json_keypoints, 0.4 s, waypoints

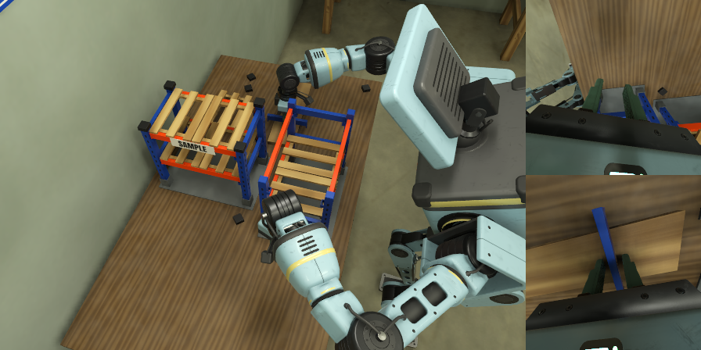R 631 -316 36, 1 0 -100, -3 100 0, 30. L 476 301 233, 0 1 -100, 94 -35 0, 35. Base. Camera 353 724 1198, 20 -54 -82, -95 -30 -4
{"right": {"points": [630.4, -316.2, 156.0, 631.9, -341.2, 36.0, 630.3, -291.2, 36.0]}, "left": {"points": [475.6, 299.8, 352.5, 501.2, 291.0, 232.5, 450.0, 310.0, 232.6]}, "base": [0.0, 0.0, 0.000]}

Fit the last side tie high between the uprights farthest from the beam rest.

{"right": {"points": [630.8, -316.7, 156.1, 631.6, -325.9, 36.1, 631.0, -305.8, 36.2]}, "left": {"points": [475.6, 300.3, 353.0, 501.2, 291.4, 233.0, 450.0, 310.4, 233.1]}, "base": [0.1, 0.0, 0.000]}
